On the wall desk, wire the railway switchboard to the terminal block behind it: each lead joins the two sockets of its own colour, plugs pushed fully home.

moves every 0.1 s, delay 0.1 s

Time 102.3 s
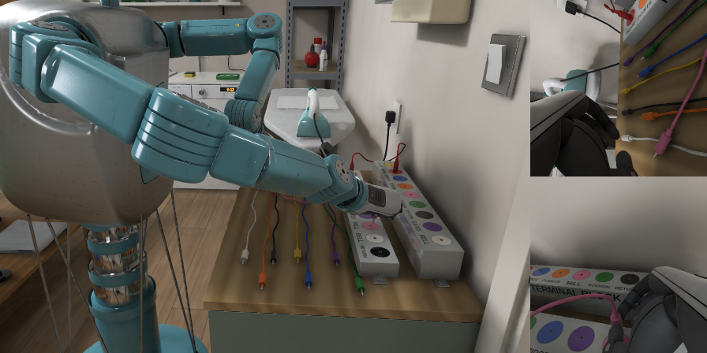C522 R552594432512572569599499483002t516534606i519557608m506544565e469532362 L489595501468585541426505432009t517471607i518435607m507457574e497512521

R500500500 L497517501505498503500
L499509500
L500503500500500500500
hold
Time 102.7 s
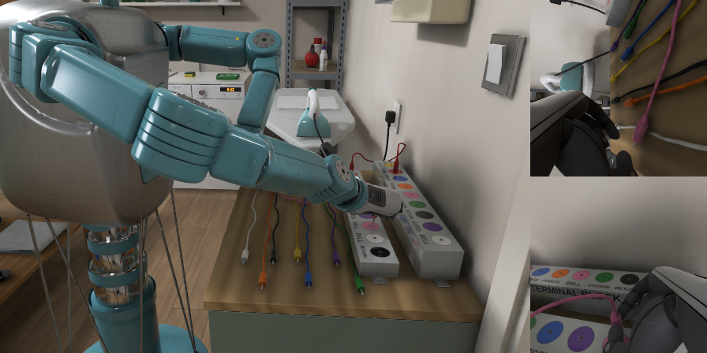C522 R552594432512572569599499483002t516534606i519557608m506544565e469532362 L486603502462579548428507431009t517471607i518435607m507457574e496521516

hold
L509505494502498503500
L516510489504497505500e497516489
L512512491e497519493
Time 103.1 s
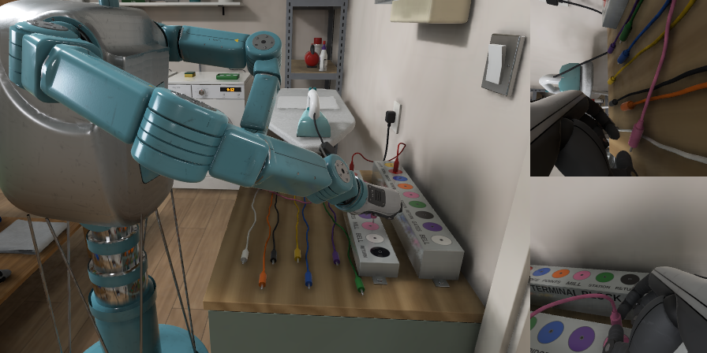C522 R552594432512572569599499483002t516534606i519557608m506544565e469532362 L489604500459577549429507430009t517471607i518435607m507457574e495522515

L504512497e498516499
L500509500e498510501
L500506501
hold
